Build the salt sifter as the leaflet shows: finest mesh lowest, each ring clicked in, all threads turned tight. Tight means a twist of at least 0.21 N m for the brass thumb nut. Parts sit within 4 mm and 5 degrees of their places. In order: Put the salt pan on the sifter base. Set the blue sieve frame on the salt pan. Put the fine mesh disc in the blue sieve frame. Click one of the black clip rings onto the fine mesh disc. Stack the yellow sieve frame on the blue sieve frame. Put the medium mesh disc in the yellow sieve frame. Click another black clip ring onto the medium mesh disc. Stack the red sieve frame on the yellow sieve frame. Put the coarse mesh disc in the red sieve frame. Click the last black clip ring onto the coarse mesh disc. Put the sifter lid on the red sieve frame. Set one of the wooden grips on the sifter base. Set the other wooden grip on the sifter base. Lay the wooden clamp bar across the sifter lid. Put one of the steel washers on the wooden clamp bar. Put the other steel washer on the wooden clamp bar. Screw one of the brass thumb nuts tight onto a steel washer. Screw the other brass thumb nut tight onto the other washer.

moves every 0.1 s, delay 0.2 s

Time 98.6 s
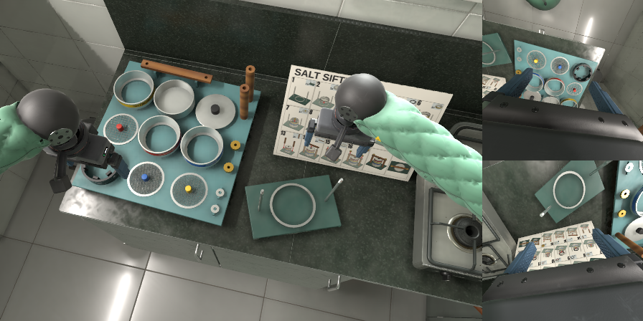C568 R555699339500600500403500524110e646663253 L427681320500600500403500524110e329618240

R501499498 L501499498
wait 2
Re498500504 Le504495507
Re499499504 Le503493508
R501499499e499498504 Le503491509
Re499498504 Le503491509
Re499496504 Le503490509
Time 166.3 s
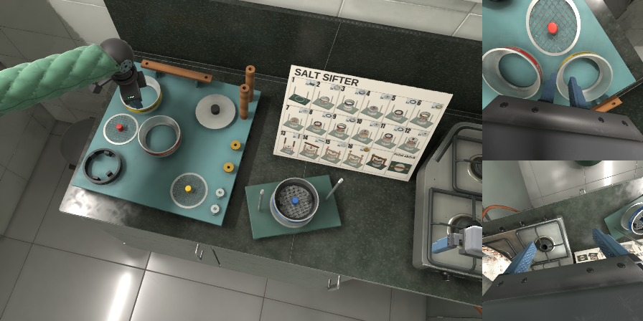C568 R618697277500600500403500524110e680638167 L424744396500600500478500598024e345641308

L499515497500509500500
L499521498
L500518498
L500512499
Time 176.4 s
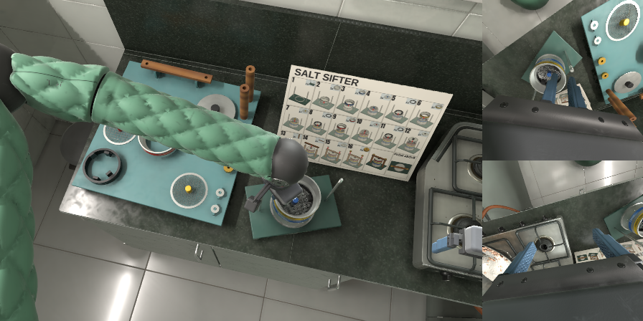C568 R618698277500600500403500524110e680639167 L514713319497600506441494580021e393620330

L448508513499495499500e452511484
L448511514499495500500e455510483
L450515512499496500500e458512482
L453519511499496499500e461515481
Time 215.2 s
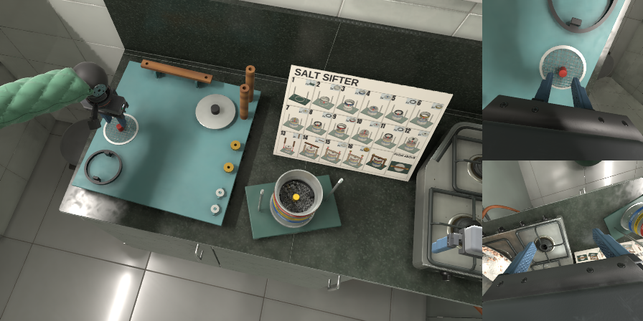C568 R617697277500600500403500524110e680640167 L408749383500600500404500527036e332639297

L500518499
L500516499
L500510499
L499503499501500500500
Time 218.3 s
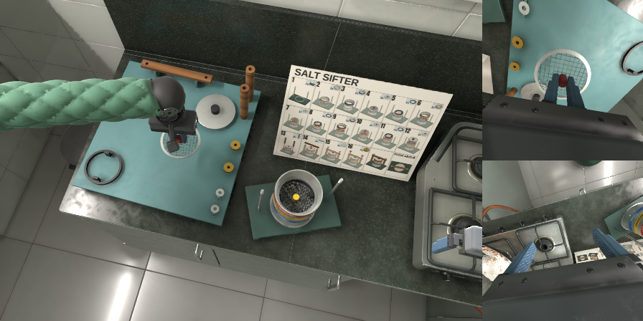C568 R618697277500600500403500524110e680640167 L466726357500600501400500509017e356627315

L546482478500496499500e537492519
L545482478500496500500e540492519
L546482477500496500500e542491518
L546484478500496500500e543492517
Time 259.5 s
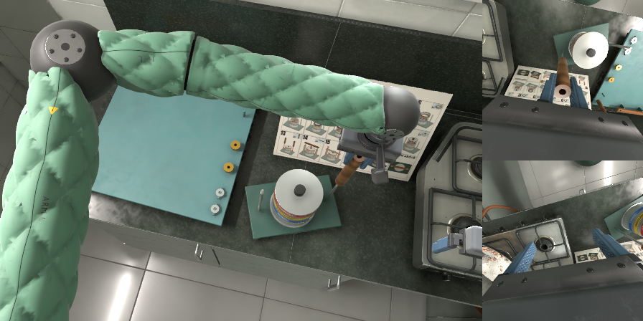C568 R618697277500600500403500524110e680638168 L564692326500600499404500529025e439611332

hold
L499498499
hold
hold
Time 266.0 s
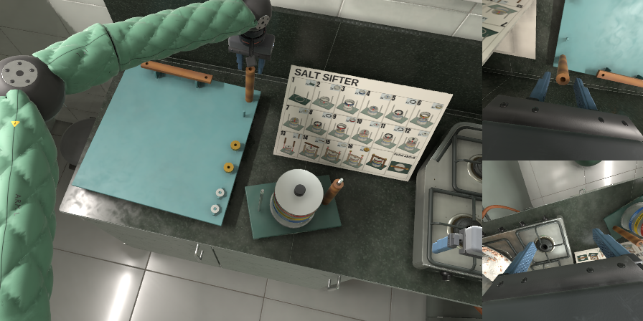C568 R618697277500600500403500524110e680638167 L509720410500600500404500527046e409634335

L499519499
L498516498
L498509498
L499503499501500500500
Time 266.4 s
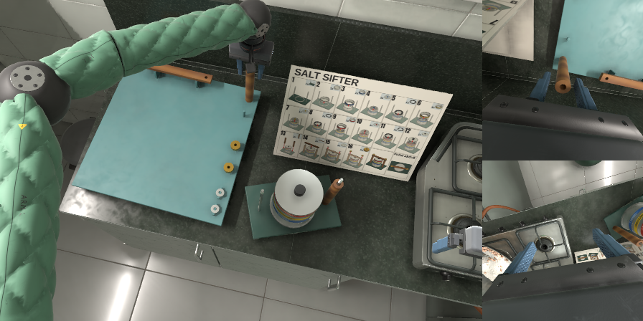C568 R618698277500600500403500524110e680638167 L509728409500600499404500527046e410638335

L499500499
hold
L498498499500500500460
L499498499500500500460
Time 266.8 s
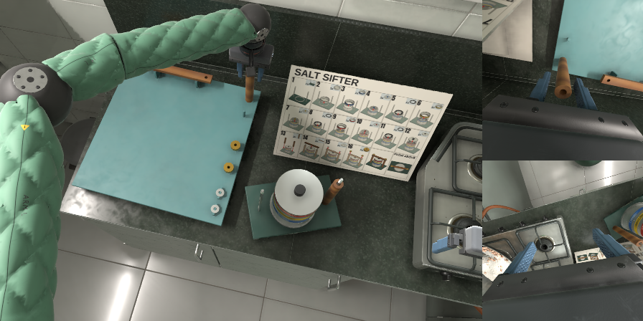C568 R618697277500600500403500524110e680638167 L509729409500600500404500527046e410639335

L499499499500500500460
L499499499500500500462
hold
hold
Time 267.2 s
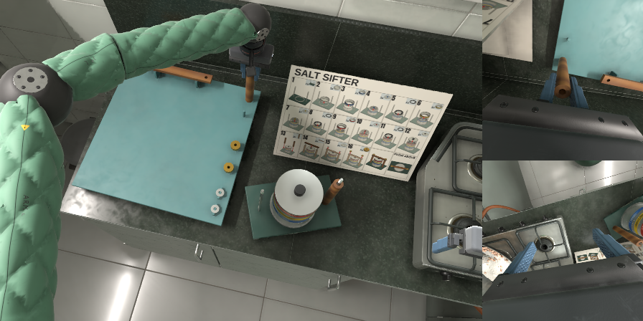C568 R618697277500600500403500524110e680638167 L509729409500600500404500527025e410639335

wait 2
L498491499
L498482499e509495501
L499468499e507488500
L499458496e506483500
L500456485
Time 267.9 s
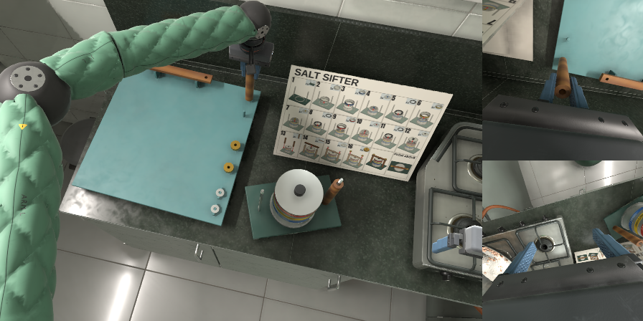C568 R618698277500600500403500524110e680638167 L509724409500600500404500527025e409635335

L501460472
L502464460500501500500
L502470452e489483496
L503476448e491484496
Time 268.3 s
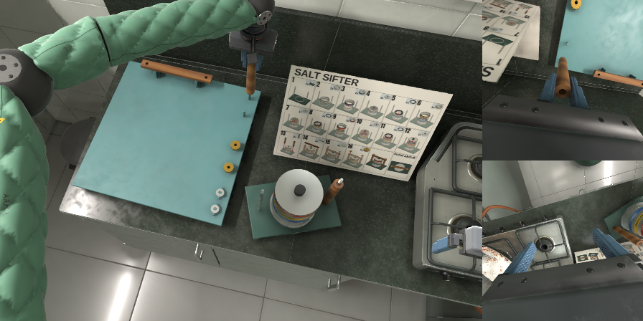C568 R618697277500600500403500524110e680638167 L509706401500600501404500527025e402625333

L504479447e491488496
L503482446e492489496
L503483446499501500500e495491497
L504485445e495492497
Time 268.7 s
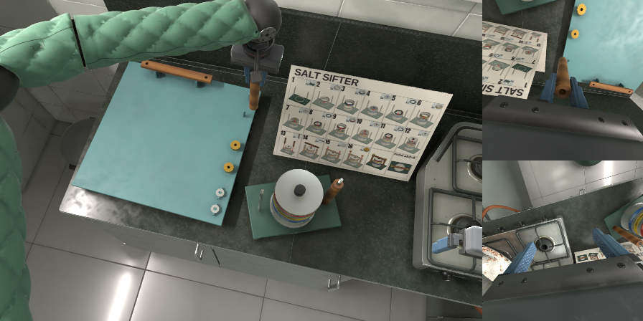C568 R618697277500600500403500524110e680638167 L511697379500600501404500528025e395617330

L504485444e499492498
L503484444e499492498
L503485445e501491498
L504485444e505491499
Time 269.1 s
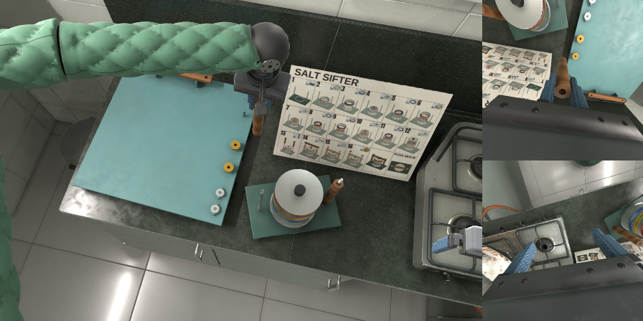C568 R618697277500600500403500524110e680638167 L513690356500600501404499528025e391611328

L504486445499501500500e506490499
L503487452e507492500
L503489460e507495501
L502492472e508496501
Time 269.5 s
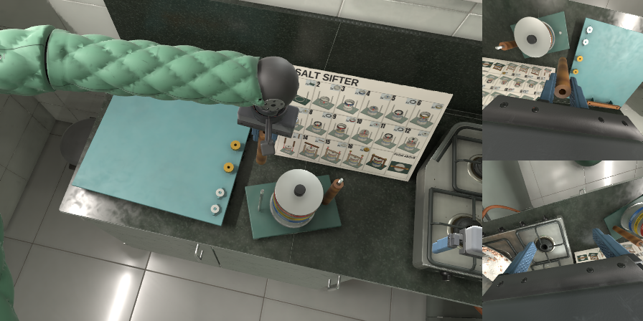C568 R618697277500600500403500524110e680638167 L515684333500600501404500529025e391606326

L500495483
L499497491
hold
hold
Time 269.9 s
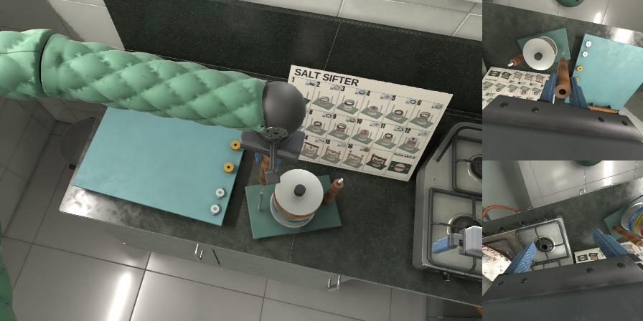C568 R618698277500600500403500524110e680638167 L516682323500600500404500529025e391603326

hold
hold
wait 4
L497503495
L496508491500500499500
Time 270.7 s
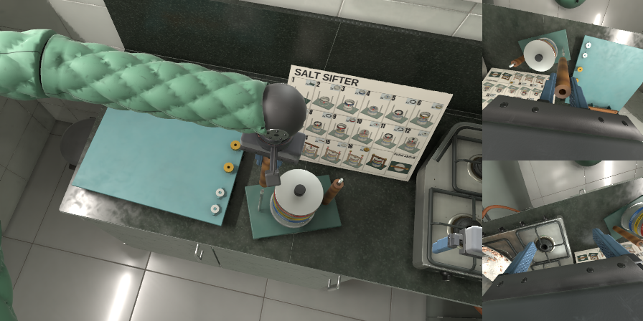C568 R618697277500600500403500524110e680638167 L516682323500600500404500529025e392603326

L495512490
L496513492
L498514495
L499514498
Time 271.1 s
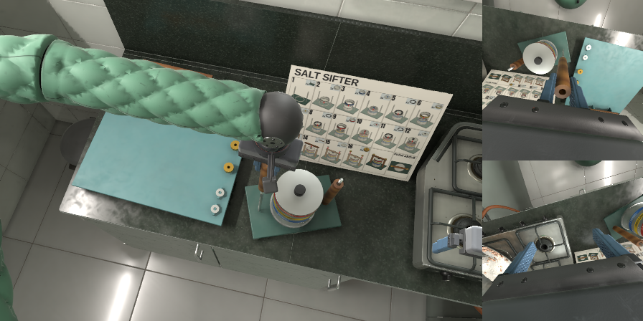C568 R618697277500600500403500524110e680638167 L515686320500600500404500529025e391606326

L498512499
L498509499
L498504499
hold
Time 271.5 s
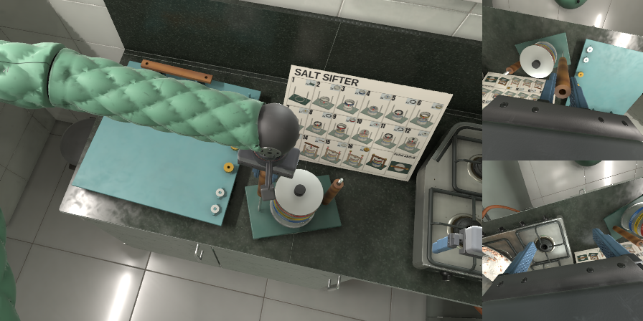C568 R618698277500600500403500524110e680638167 L515692319500600500404500529025e391609327

hold
hold
hold
L499505499
L499514499e507508504
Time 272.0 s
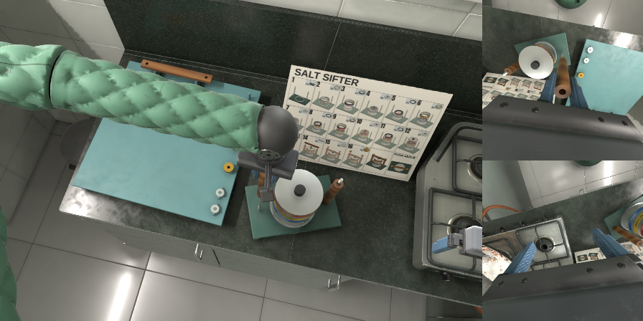C568 R618697277500600500403500524110e680638167 L515693319500600500404500529025e391610327

L499527499e509514506
L499538499e510522508
L498546499e510529509
L498548499e510529508
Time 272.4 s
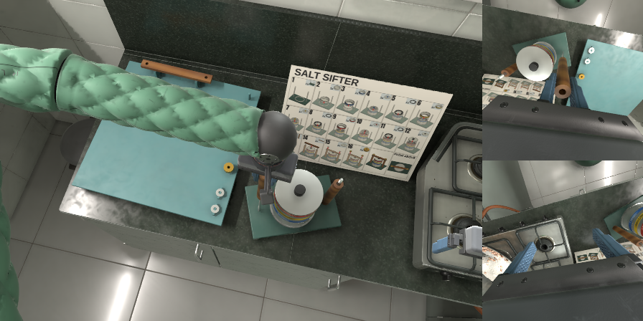C568 R618697277500600500403500524110e680638167 L515702319500600500404500529025e393615329

L498548499e512528507
L499544499
L499537499
L499529499
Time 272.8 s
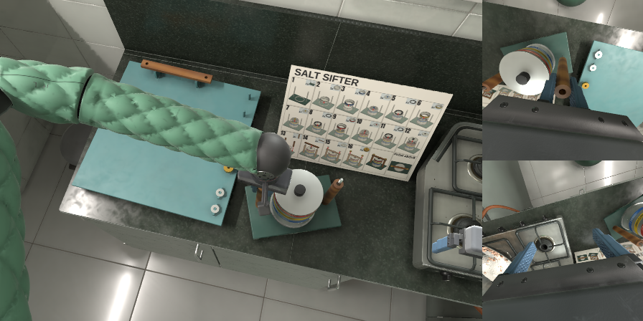C568 R618698277500600500403500524110e680639167 L515723319500600499404500529025e396626332

L498519499
L498511499
L499504499
L499500499
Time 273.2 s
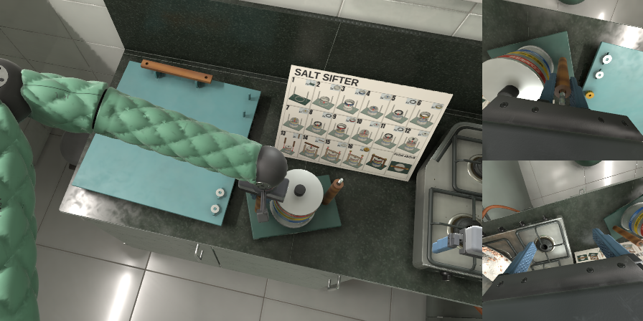C568 R618697277500600500403500524110e680639167 L515735319500600500404500529025e398633333

hold
hold
L499499499
hold
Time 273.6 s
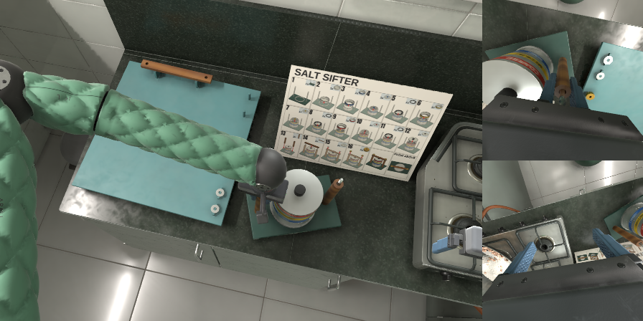C568 R618698277500600500403500524110e680639167 L515736319500600500404500529025e398633333

hold
hold
L499499499500500500513
hold
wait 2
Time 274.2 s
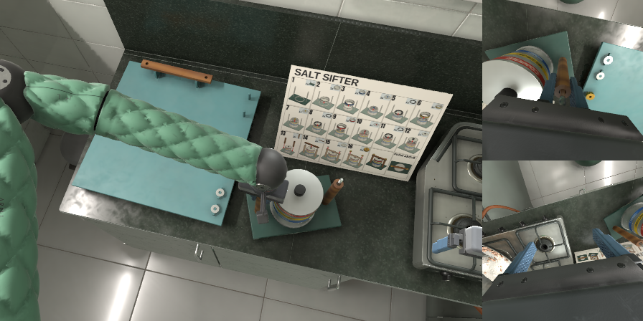C568 R618697277500600500403500524110e680639167 L515736319500600500404500529038e398633333

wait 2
L499492499
L499483500500500499500
L499468500
L498456499e495479497
